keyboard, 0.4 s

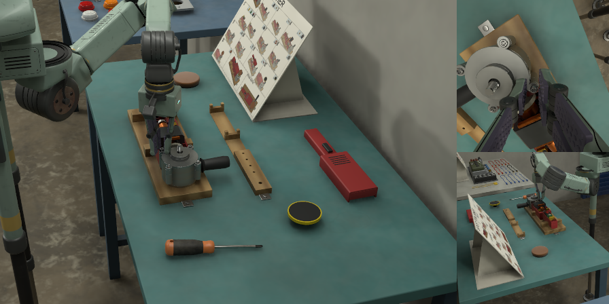R -128 870 1343, 0 100 0, -97 0 24, 15. Base. Camera 974, 2 55 83, 100 -3 0

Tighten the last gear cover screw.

> d2 w1 q24 x15
